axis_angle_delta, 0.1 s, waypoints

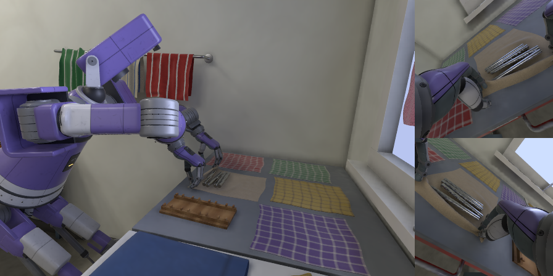R 457 71 795, 4 -1 -100, 99 -15 4, 0, tips 15 42 124, 22 53 126, 2 47 125, -12 47 121. L 489 269 807, 3 0 -100, -99 15 -3, 29, tips 15 -25 124, 21 -69 125, 4 -68 125, -13 -70 122. Base. Camera 593 -818 1157, -11 97 -21, 99 12 6

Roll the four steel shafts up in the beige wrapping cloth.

right position: -0.1 0.0 -0.2; rotation: -0.25 0.97 -0.02 0.1; gripper: 0.0; thumb: 0.3 2.8 -1.5; index: -0.2 -1.9 -0.9; middle: 0.3 -0.9 -0.5; ring: 0.0 0.0 0.0
left position: 0.2 -0.2 0.4; rotation: -0.21 -0.13 -0.97 0.4; gripper: 3.2; thumb: 0.0 0.2 0.0; index: 0.0 -0.1 0.0; middle: 0.0 -0.2 0.1; ring: 0.0 0.0 0.0
base: -0.1 0.0 0.0
